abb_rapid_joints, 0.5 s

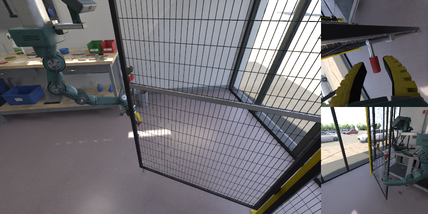R joints -26 -17 45 43 -45 -63 165, 434 0 669, 48 -47 -74, -68 34 -65, 41. Torso joints 242. Base. Camera 555 -893 1474, 6 80 -59, 100 -8 -2
MoveAbsJ [-25.8,-16.9,45.3,42.8,-44.8,-63.1,164.6], vmax, fine, tool0;
g_MoveTo 41.2;
Set_torso [241.6];
Set_base [0.0,0.0,0.0];

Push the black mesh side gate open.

MoveAbsJ [-34.0,-48.9,59.2,73.9,-41.3,-65.9,162.2], vmax, fine, tool0;
g_MoveTo 1.3;
Set_base [0.1,0.0,0.0];
